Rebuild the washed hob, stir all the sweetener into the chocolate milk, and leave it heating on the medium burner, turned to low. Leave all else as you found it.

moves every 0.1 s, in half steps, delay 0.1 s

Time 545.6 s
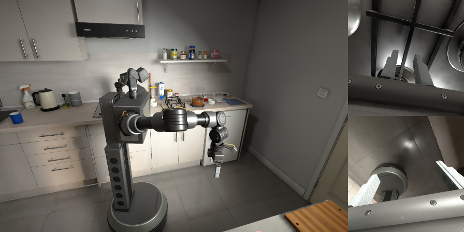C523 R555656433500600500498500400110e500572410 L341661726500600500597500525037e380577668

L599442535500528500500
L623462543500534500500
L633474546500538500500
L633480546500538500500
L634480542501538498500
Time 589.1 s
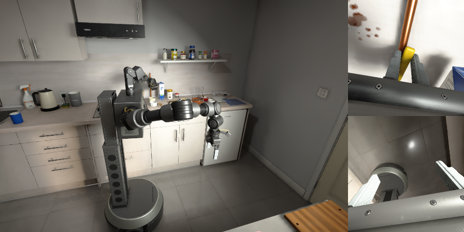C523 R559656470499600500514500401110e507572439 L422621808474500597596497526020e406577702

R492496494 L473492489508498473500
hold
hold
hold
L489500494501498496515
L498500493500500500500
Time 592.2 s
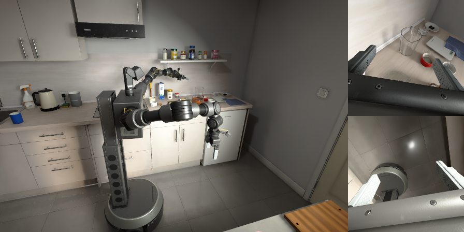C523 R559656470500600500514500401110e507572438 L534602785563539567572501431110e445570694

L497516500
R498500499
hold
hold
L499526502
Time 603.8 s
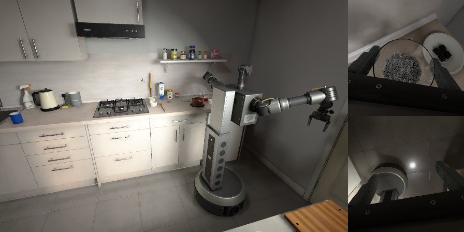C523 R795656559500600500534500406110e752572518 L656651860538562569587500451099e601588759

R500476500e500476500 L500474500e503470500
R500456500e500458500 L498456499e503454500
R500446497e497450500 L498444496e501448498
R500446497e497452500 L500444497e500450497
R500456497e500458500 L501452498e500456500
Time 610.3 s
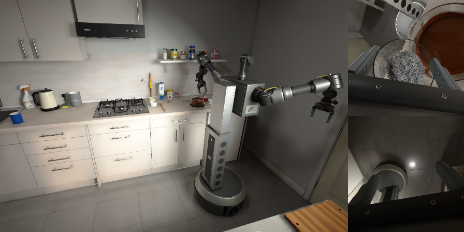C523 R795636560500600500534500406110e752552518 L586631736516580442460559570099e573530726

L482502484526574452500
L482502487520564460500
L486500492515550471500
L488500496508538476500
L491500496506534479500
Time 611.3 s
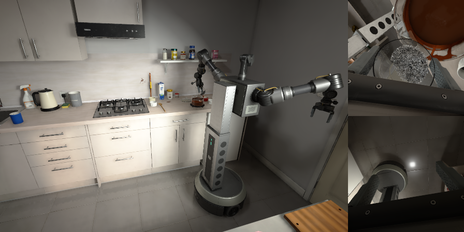C523 R795636559500600500534500406110e752552518 L579632732515584448552538577099e574524720

L492498497501532478500
L491498498499530479500
L490500500497530478500
L492500501495528476500
L490500500495528476500
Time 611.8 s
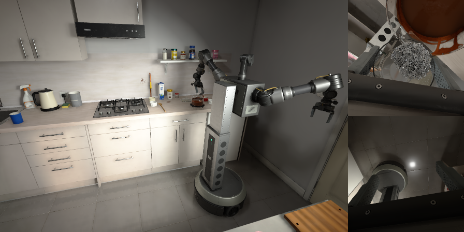C523 R795636559500600500534500406110e752552518 L577632732516581444574527562099e578524724

L493498500494528475500
L493498500492528474500
L493498502492526474500
L495498504491524473500
L495498504485522474500
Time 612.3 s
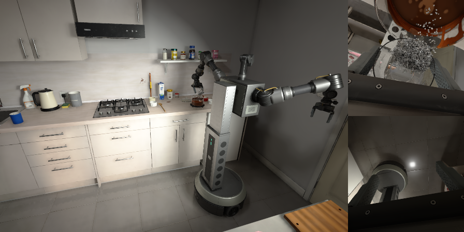C523 R795636559500600500534500406110e752552518 L575632732519573435592510539099e583528731

L494498505481518475500
L495498506475512481500
L496498509469506484500
L497498510464502488500
L497498510463502489500
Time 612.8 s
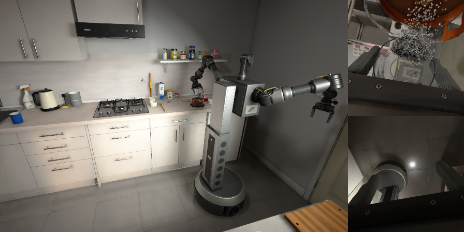C523 R795636559500600500534500406110e752552518 L574631734523555420596499528099e593539745

L498500509466500492500
L498500506473500492500
L499498502484500495500
hold
hold
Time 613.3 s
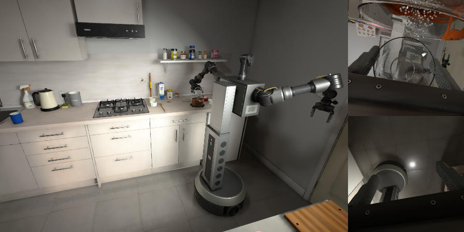C523 R795636560500600500534500406110e752552518 L573631736526534410596500527099e604557757

hold
hold
hold
hold
hold
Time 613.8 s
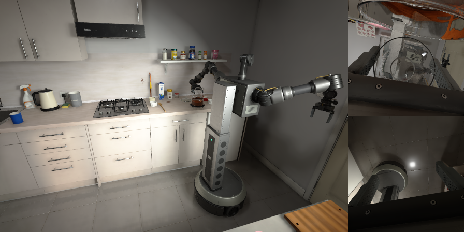C523 R795636560500600500534500406110e752552518 L573631736526534410596500527099e604557757

hold
hold
hold
hold
hold
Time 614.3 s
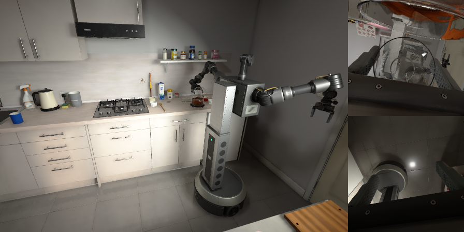C523 R795636559500600500534500406110e752552518 L573631736526534410596500527099e604557757

L500474500
L502450501
R501500498 L514436508504498498500
L531446519512496494500
L563474540526494485500
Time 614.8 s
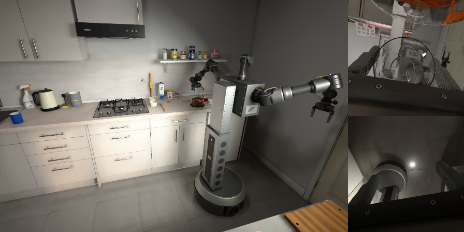C523 R795636560500600500534500406110e752552518 L574624736526535410596499527099e607552755

L590500560540492477500
L607516574549490472500
L608518579552490471500
L610520583555492474500
L610520591558494476500
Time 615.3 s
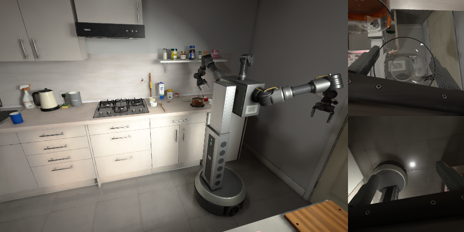C523 R795636559500600500534500406110e752552518 L597623753541558430591470528099e589537742

L609520598561496479500
L607520604562498482500
L602520610565500484500
L595522613565500487500
L589522618566500490500
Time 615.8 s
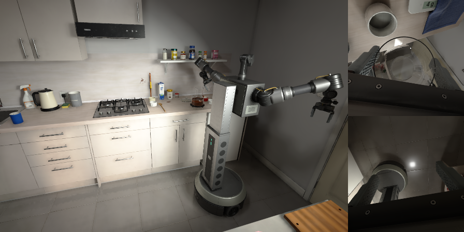C523 R795636559500600500534500406110e752552518 L622628777552578466584447506099e571546736

L584522624566502492500e507542528
L575522630568504496500
L570522633567504501500
L560524633566502505500
L556524635565502507500
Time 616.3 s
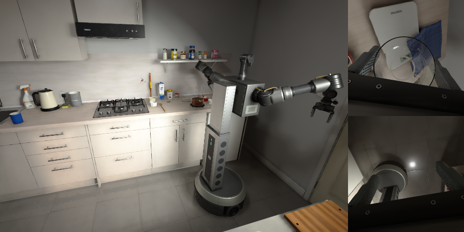C523 R795636559500600500534500406110e752552518 L641634808554584510582450474099e574555743

L549526637564502508500
L543528638563502513500
L539534637561500516500
L536540635558498519500
L530556623552498517500
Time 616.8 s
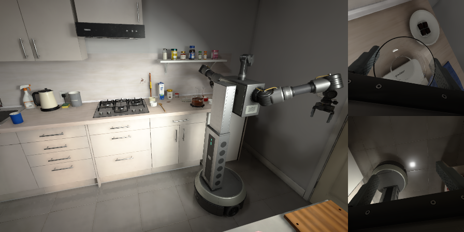C523 R795636559500600500534500406110e752552518 L651640841546573550586478453099e586567754

L523572605545498517500
L512586570530498513500
L506590535517498508500
L500574510
L500556500
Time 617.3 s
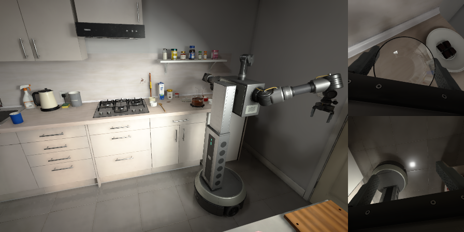C523 R795636560500600500534500406110e752552518 L655659860539562568587500451099e599592760

L498538499
L500530497
L498518499
hold
hold
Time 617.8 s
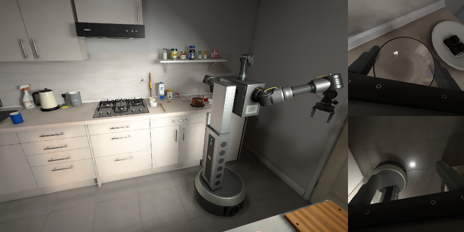C523 R795636559500600500534500406110e752552518 L655665860539561569587500451099e601598760

hold
L501510498497500500511
L500508500
hold
L502498501
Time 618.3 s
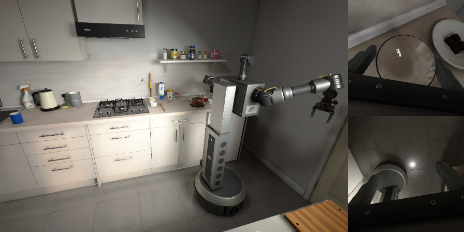C523 R795636559500600500534500406110e752552518 L655666860538562569587500451110e601599760

L501474498
L501448498
L498422499
L497410498500498497494
L487396490494490491500
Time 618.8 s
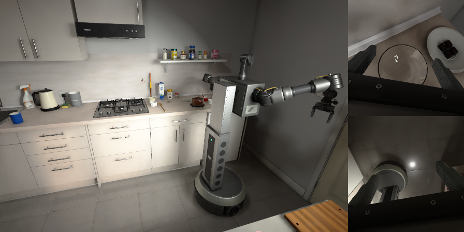C523 R795636559500600500534500406110e752552518 L655658860538562569587500451110e599593760

L474392478487480480494
L454392458477464465494e442396474
L436406439468450453500
L420420427461438443494
L414434422459432439494
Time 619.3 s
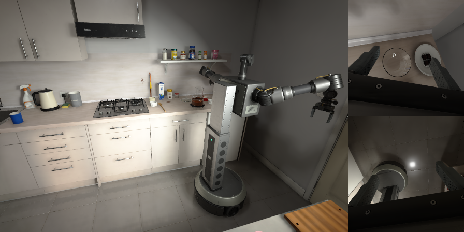C523 R795636559500600500534500406110e752552518 L646631851536563569593470479098e588571755

L410446420457428435500
L412454418460428434494
L413460419461428435500
L418466423463430439494
L434476438469442451500
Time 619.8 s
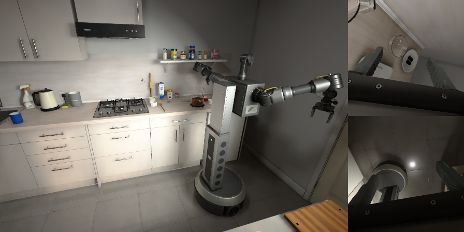C523 R795636559500600500534500406110e752552518 L626619833531567567562432539086e566557739

L454484458478458466494
L477494480487478480500
L492500494495492494494
hold
L500500500500500500494
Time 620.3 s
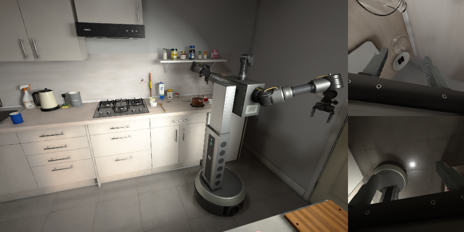C523 R795636559500600500534500406110e752552518 L616616823529570566527428565068e557556730

hold
L500498500500500500494
hold
L502500501500502500494 B500500501
B497500508
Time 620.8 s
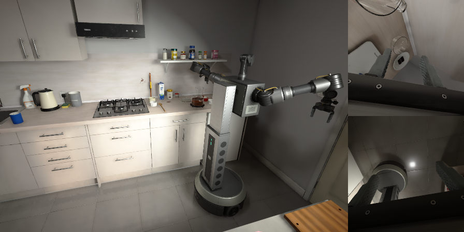C523 R795636559500600500534500406110e752552518 L616616823529570566527428565050e558556730

L498500499500500500494 B491500521
R497498500 L494498498 B484499536
R493494502 L488498499500500500496 B479499548
R493494502 B474499559
L493500500 B470498567
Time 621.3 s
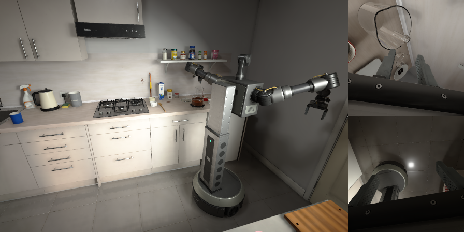C523 R792636576500600500545500410110e754552528 L585616818521570568520429567040e541556720

R500500500 B468498574
R500500500 B467498577
L500500497 B466498577
L500500497 B467498576
L500498497500498500500 B468498573
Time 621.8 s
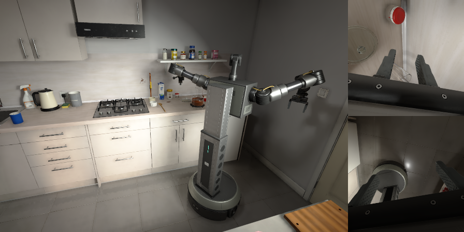C523 R778636613500600500567500426110e754552555 L513616790502570571501429570040e499556686

L501498498 B472498565
L503498500 B476498554
L506500502 B481499542
R506504499 L508498503 B487499528
B494499515
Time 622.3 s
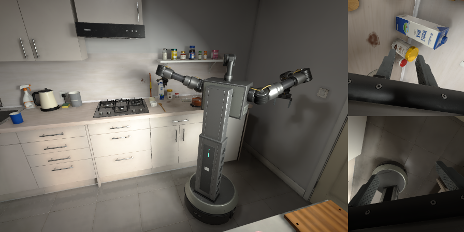C523 R761635637500600500581500441110e749552578 L466616756488570570486429569040e471556649

R505502496 L508498506500502500500
hold
R503502500
hold
hold
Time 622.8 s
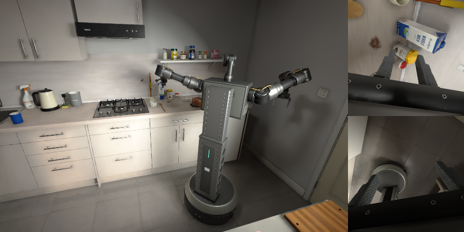C523 R761636638500600500581500442110e748552580 L464616755487570570486429569040e468556645

hold
hold
hold
L522506484501488488500
L544512465502472474500
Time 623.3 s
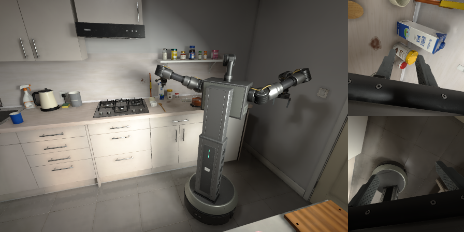C523 R760636638500600500581500442110e748552580 L464616754487570570485429568040e468556644

L570524440504454458500
L582532424505440446500
L579544409507428438500
L558550401508422433500
L525562394508420433500
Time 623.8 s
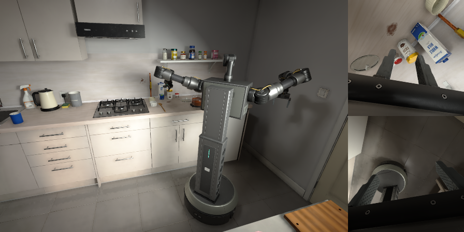C523 R761636638500600500581500442110e748552580 L481623738484572567431443545040e467558637

L491570390510422434500
L461576395509428442500
L445582403510434447500
L443590419507446458500
L448596436505456466500
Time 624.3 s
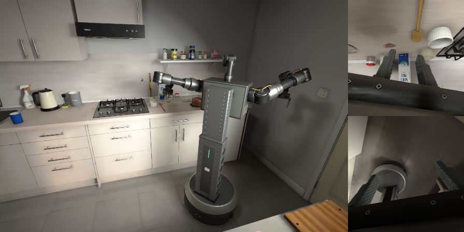C523 R760636638500600500581500442110e748552580 L475641713481575563402486487040e466566617

L466588459503472477500e501582448
L483568480501486488500
L493538492
L497514498
hold
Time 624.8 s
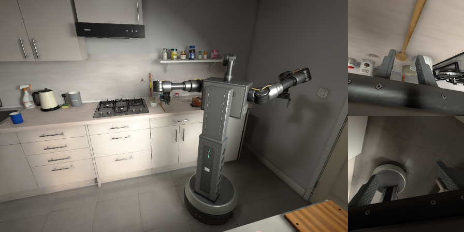C523 R760636638500600500581500442110e748552580 L469658705481576561405500470040e466583605

L503498500500500500500
hold
L500510500e498496506
L498528499e497496510
L500542497e496504512
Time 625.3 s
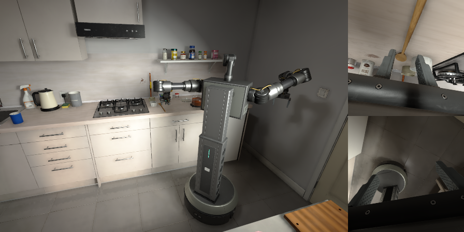C523 R760636638500600500581500442110e748552580 L469659705480576561405500470040e466583606

L501546496e495506514
L502544497e496504515
L500540497e495498519
L501532498e495494524
L501526498e497492518
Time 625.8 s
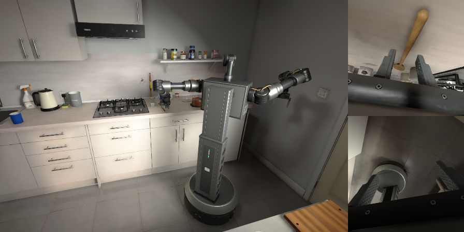C523 R760636638500600500581500442110e748552580 L469669705481576561405500470040e465583609

L501518498
hold
L500502500
hold
hold
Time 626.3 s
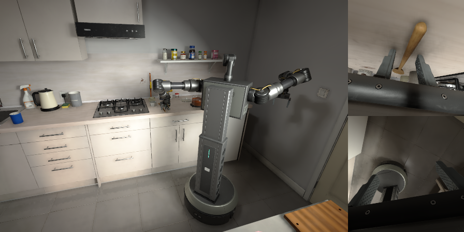C523 R760636638500600500581500442110e748552580 L469673704481576561405500470040e464583612

hold
L500500500498500499460
hold
hold
hold
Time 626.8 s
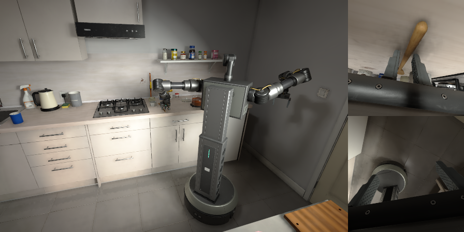C523 R760636638500600500581500442110e748552580 L470673705481577561405500470017e464582612

hold
hold
hold
L500486500e500480503
L500464500e502456507
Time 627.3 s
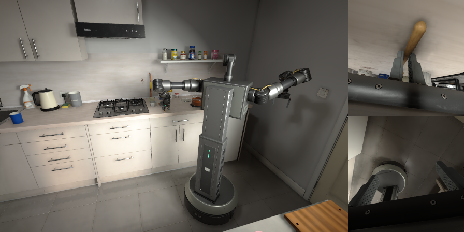C523 R760636638500600500581500442110e748552580 L470672705481577561405500470011e464582612

L499432504502502501500e507424508
L502404511499506504500e512406507
L507384528496518509500e518390519
L513380545492530514500
L521386569489544522500
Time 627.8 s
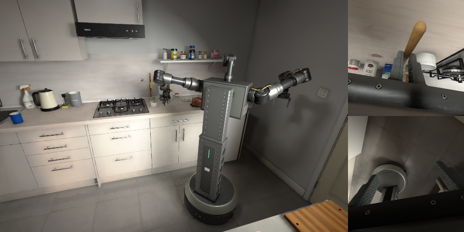C523 R760636638500600500581500442110e748552580 L470652708483578561403496477011e466564615

L526398588487556528500
L531410601489566532500
L535418607489574534500
L539424610491580536500
L545428612492586537500
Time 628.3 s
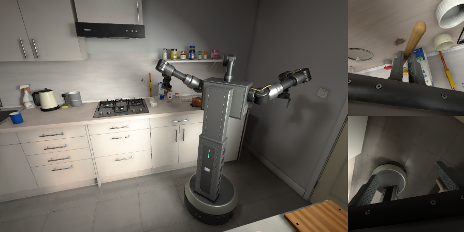C523 R760636638500600500581500442110e748552580 L476631728493581558406475524011e472544633

L551432611494590538500
L556436608498596539500
L563440598501600538500
L568442589507602538500
L574446574511602536500e553468575
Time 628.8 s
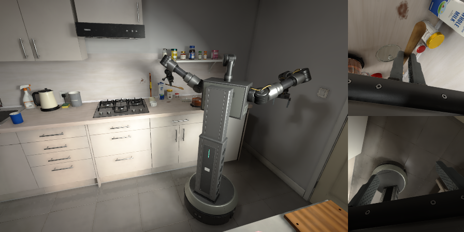C523 R760636638500600500581500442110e748552580 L491613757512585551472454584011e481537657

L578448562515602534500e556466565
L585450547517604533500
L589454532520604530500
L598456517524606528500
L602458502528604526500
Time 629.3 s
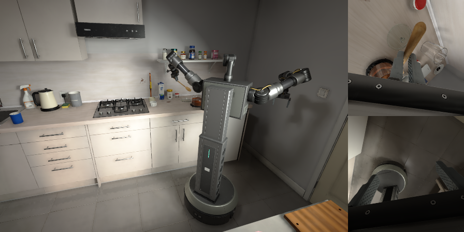C523 R761636638500600500581500442110e748552580 L509602769528585544550448569011e494529673

L608460487532602524500
L615460474534602521500
L619462462537602518500
L622464452541600516500
L622468442543598513500e499490482
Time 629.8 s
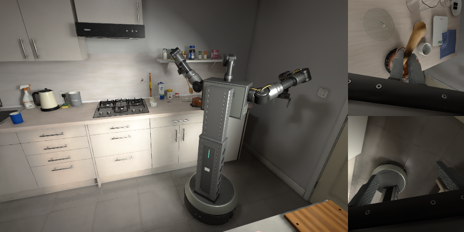C523 R761636638500600500581500442110e748552580 L539592764547582532588458480011e504521674

L622468435544594511500e480506483
L623470430547592508500e472514487
L620472428548588506500e480510493
L604476436543576503500e492504497
L580482450533556503500e493508502
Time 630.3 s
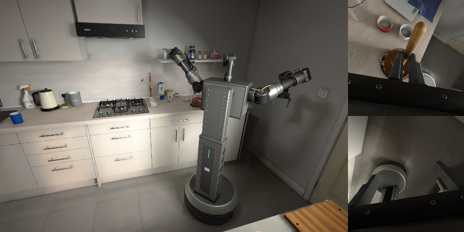C523 R760636638500600500581500442110e748552580 L569585748561576522547488412011e502520671

L549490469522534501500e491512506
L521496486510516500500
hold
L497500500498500499500
hold
